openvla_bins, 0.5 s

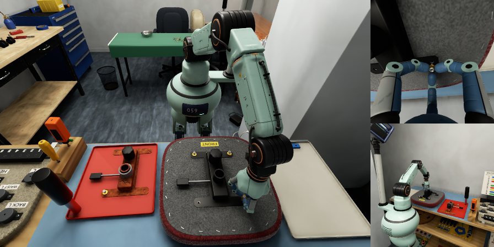R 197 249 590, -2 74 68, 81 41 -42, 13, tips 0 -15 133, 13 7 132, -12 7 132. Base. Camera 679, 1 -73 -68

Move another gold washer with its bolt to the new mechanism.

128 135 133 128 128 128 0 128 128 128 128 128 128 128 128 128 128 128 128
